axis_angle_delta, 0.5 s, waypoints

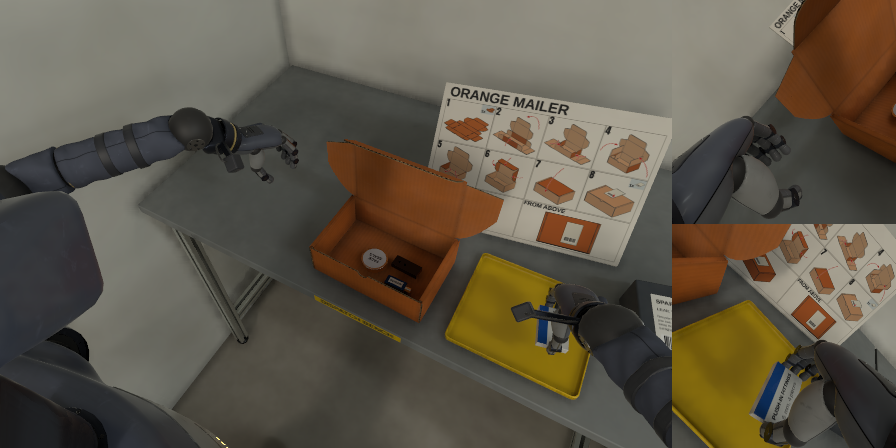R 579 -322 931, 0 0 -100, 97 24 0, 70, tips 16 5 124, 21 90 125, 4 90 125, -13 90 122, -27 87 109. L 608 265 1027, 16 -7 -98, -91 37 -18, 40, tips 15 -20 124, 21 -75 125, 4 -74 125, -13 -75 122, -27 -77 110. Base. Camera 111 -223 1675, 51 37 -78, 51 -86 -7

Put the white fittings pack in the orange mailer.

right position: 0.0 0.1 3.3; rotation: -0.06 0.83 0.56 0.2; gripper: 5.5; thumb: -0.2 1.7 -0.1; index: 0.0 -0.9 0.0; middle: 0.0 -0.7 0.0; ring: 0.0 -0.3 0.0
left position: 0.0 0.0 0.0; rotation: -0.14 -0.63 0.76 0.1; thumb: 0.0 0.0 0.0; index: 0.0 0.0 0.0; middle: 0.0 0.0 0.0; ring: 0.0 0.0 0.0; little: 0.0 0.0 0.0
